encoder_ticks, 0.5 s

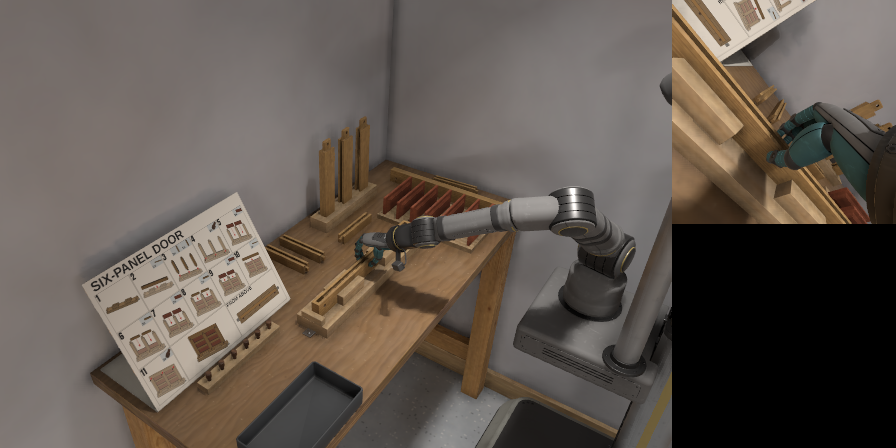R joints -79 43 -56 97 -13 14 52, 558 262 72, 30 -9 -95, 95 6 30, 21, tips 13 23 105, 18 57 107, 3 56 108. Torso joints 491. Base. Camera -74 1251 979, 49 -67 -56, -81 -59 0
1146,2532,1412,3152,1901,2203,2643,21,13,23,105,18,57,107,3,56,108,491,0,0,2048

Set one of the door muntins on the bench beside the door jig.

1295,2438,1519,3079,1912,2276,2507,36,13,15,104,18,63,106,4,64,106,491,0,0,2048
